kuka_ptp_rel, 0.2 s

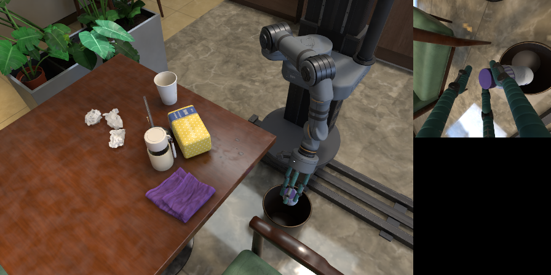R joints 52 -112 73 98 -123 33 5, 496 196 461, 54 6 -84, -30 -92 -25, 49. Torso joints 509. Camera 1153 416 1626, -46 -45 -77, -64 77 -6

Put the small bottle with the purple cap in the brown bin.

PTP_REL {A1 0.72, A2 -1.08, A3 1.15, A4 -0.10, A5 0.91, A6 -1.17, A7 3.12}
GRIP(45.7)
